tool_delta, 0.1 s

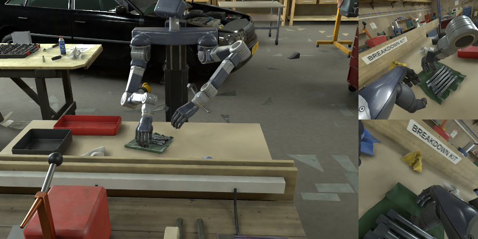R -171 902 1624, 7 99 -10, -29 -8 -95, 32, tips 15 24 124, 21 71 125, 4 71 125, -13 72 121, -27 74 109. L -17 807 1675, -38 91 14, 68 17 72, 44, tips 15 -17 124, 21 -76 125, 4 -77 125, -13 -77 122, -27 -79 109. Base. Camera 1744, 0 43 90, 100 1 0

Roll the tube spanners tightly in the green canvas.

R500499504500500500502t500498501i500500500m500500500r500500500l500500500 L500500500500500500501t500501500i500500500m500500500r500500500 B500500500
